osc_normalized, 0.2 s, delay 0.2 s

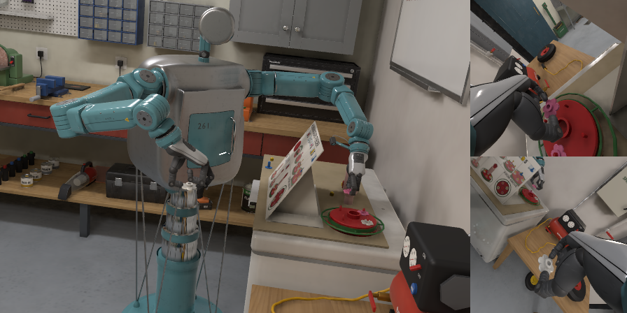R 471 -357 226, 0 0 -100, 59 81 0, 19, tips 17 22 106, 17 69 108, 7 43 68. L 545 262 125, 0 -1 -100, -69 72 0, 22, tips 17 -21 107, 17 -71 108, 6 -44 63. Base. Camera 1366 -1091 682, -68 67 -29, 67 73 10

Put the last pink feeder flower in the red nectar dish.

[0.000, 0.000, 0.000, 0.000, 0.000, 0.000, 0.64, 0.000, 0.000, 0.000, 0.000, 0.000, 0.000, 0.000, 0.000, 0.000, 0.010, -0.030, -0.122, 0.000, 0.000, 0.000, 0.87, 0.000, 0.000, 0.000, 0.000, 0.000, 0.000, 0.000, 0.000, 0.000, 0.000, 0.000, 0.000]
